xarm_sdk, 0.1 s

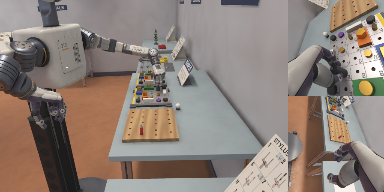R 294 -381 255, 0 0 -100, 26 97 0, 39, tips 15 20 124, 24 74 126, 6 74 125, -10 40 66, -22 39 59. L 399 533 59, 2 -3 -100, -58 82 -3, 18, tips 16 -31 124, 24 -62 124, 6 -65 124, -10 -43 56, -22 -42 51. Base. Camera 792 -872 589, -31 87 -39, 95 31 -5
right.set_servo_cartesian([293.9, -380.8, 255.0, 179.8, -0.1, 165.2])
right.set_gripper_position(349)
right.move_thumb(15.2, 19.6, 124.2)
right.move_index(24.0, 74.1, 125.6)
right.move_middle(6.5, 73.9, 125.0)
right.move_ring(-10.0, 40.2, 66.1)
right.move_little(-21.6, 39.5, 59.4)
left.set_servo_cartesian([398.7, 533.3, 59.2, -178.2, -0.1, -144.7])
left.set_gripper_position(155)
left.move_thumb(15.5, -31.3, 123.6)
left.move_index(23.7, -62.2, 124.5)
left.move_middle(5.7, -65.4, 124.4)
left.move_ring(-9.8, -42.9, 56.0)
left.move_little(-21.9, -41.6, 50.7)
base.move(0.0, 0.0, 0.0)

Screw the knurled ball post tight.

right.set_servo_cartesian([294.8, -381.3, 254.5, 179.7, -0.2, 165.2])
right.move_thumb(15.3, 19.5, 124.2)
right.move_index(23.3, 74.1, 125.7)
right.move_middle(6.6, 74.5, 124.9)
right.move_ring(-10.1, 40.2, 66.2)
right.move_little(-21.4, 39.7, 59.1)
left.set_servo_cartesian([399.6, 533.1, 59.1, -177.7, -0.3, -162.8])
left.set_gripper_position(20)
left.move_thumb(16.5, -57.8, 113.1)
left.move_index(21.7, -51.7, 121.0)
left.move_middle(5.8, -54.2, 120.5)
left.move_ring(-10.8, -42.6, 55.6)
left.move_little(-21.1, -40.7, 51.4)
base.move(0.0, -0.1, 0.0)
